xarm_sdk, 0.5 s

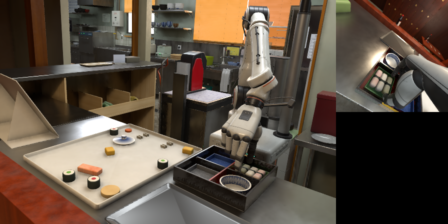R 448 187 983, -7 0 -100, 100 1 -7, 43, tips 21 22 177, 21 110 178, 9 61 104, -14 59 90, -30 56 83. Base. Camera 1295 524 1407, -75 -60 -28, -64 77 5
arm.set_servo_cartesian([447.7, 186.9, 982.9, -176.1, 0.0, 90.5])
arm.set_gripper_position(268)
arm.move_thumb(21.3, 21.7, 176.5)
arm.move_index(20.9, 110.3, 178.2)
arm.move_middle(8.6, 61.5, 103.9)
arm.move_ring(-13.9, 59.2, 90.1)
arm.move_little(-30.3, 55.6, 83.1)
base.move(0.0, 0.0, 0.0)

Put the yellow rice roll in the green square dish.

arm.set_servo_cartesian([448.1, 186.7, 995.4, -176.1, 0.0, 90.5])
arm.set_gripper_position(274)
arm.move_thumb(20.9, 21.3, 176.6)
arm.move_index(21.8, 112.2, 178.2)
arm.move_middle(8.6, 61.6, 105.3)
arm.move_ring(-13.9, 57.3, 93.8)
arm.move_little(-30.3, 55.8, 84.5)
